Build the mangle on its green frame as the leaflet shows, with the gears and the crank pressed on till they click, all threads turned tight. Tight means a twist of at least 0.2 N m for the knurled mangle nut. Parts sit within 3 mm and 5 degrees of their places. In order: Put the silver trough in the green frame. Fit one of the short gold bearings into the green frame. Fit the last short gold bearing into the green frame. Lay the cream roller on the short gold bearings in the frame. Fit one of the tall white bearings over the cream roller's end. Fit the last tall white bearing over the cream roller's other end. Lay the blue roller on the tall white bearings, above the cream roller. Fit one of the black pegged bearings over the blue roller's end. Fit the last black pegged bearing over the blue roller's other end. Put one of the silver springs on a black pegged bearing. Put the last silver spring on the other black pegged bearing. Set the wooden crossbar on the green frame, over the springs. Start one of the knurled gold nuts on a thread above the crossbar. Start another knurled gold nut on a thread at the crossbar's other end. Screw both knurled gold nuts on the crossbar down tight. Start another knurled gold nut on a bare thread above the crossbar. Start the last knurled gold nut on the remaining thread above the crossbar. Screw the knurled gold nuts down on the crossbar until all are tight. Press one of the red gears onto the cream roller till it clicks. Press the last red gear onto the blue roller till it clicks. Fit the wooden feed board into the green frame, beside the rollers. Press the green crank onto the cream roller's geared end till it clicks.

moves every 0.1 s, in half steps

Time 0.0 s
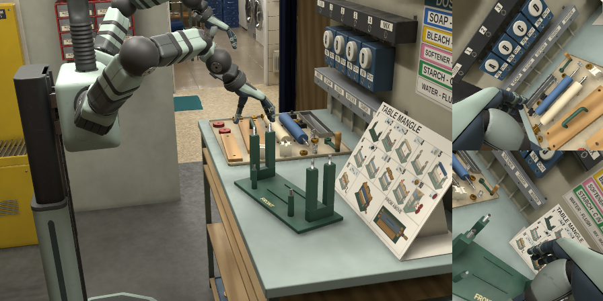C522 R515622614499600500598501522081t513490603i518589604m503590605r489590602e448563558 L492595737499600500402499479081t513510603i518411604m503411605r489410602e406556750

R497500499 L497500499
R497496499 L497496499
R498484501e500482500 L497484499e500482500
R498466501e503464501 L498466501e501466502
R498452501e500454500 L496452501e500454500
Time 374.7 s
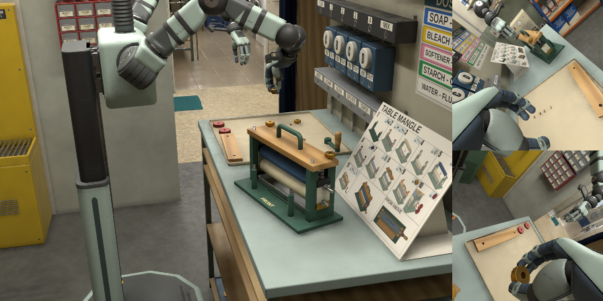C522 R533615659500600500462500593019t513523604i521554605m505555605r492535550e490541632 L511615764499600496454503589036t513485604i520436606m505436605r492466555e434538789

Rt501512497i499494498m500495498 B502511430
Rt501510498m500496499r500501498 B502510436
Rt501509498i499495499 B501509446
Rt501508498 B501507458
Rt501508498i499496499m500497499 B500505472
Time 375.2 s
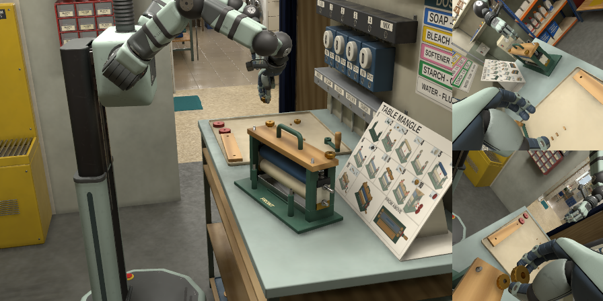C522 R525615638500600500482500598020t513522605i521554606m505555605r492536547e476541620 L524615746498600496473503596036t513485604i520436606m505436605r492466555e456538785

Rt500505499i499497499m500498499r500499501 B500502487
Rt500504499r500499502
hold
Rt500506499r500499502
Rt501509498i499496499m500497499
Rt501512497i499495498m500495498r500500499
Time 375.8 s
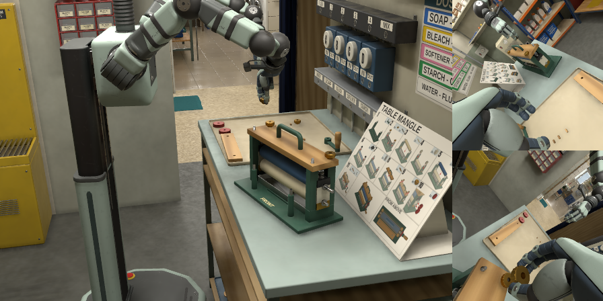C522 R525615637500600500483500598020t513522605i520554605m505555605r492535550e475541619 L525615745498600496474503597036t513485604i520436606m505436605r492466555e458538785

Rt501511497
Rr500501498
Rt501512497i499493499m499494498
Rt502516495i499491498m499493497r500501499
L498502501
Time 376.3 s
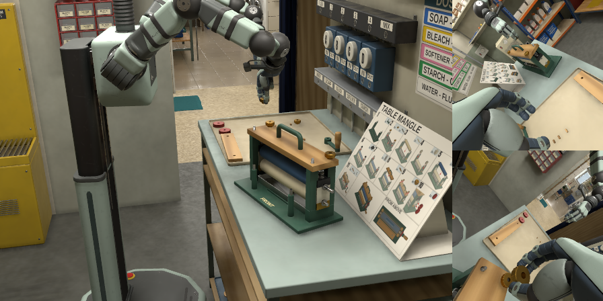C522 R525615637500600500483500598019t513523604i520554606m505555605r492536548e475541619 L525615745498600496474503597036t513485604i520436606m505436605r492466555e458538785

Rt501514496i499493498m500494498r500500499 L504510507500494500500
Rt501512497i499494498m500495498 L515520516500484500500
Rt500510498m500496499 L527532527500476500500
Rt500509498i499495499 L536542535502468499500
Rt500508498i499496499 L539548538502464499500
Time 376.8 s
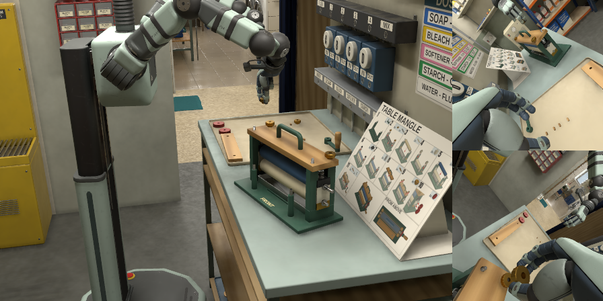C522 R525615637500600500483500598019t513522604i521553605m505555605r492536547e475541619 L530619749499600496462503592036t513485604i520436606m505436605r492466555e460542786

Rt501508498m500496499 L540550540502464499500
Rt501506499i499497499m500497499r500500501 L542548539502464499500
Rt501505499m500498499 L542548539501462497500
Rr500499502 L542548539501462497500
Rr500499502 L542548539502462499500
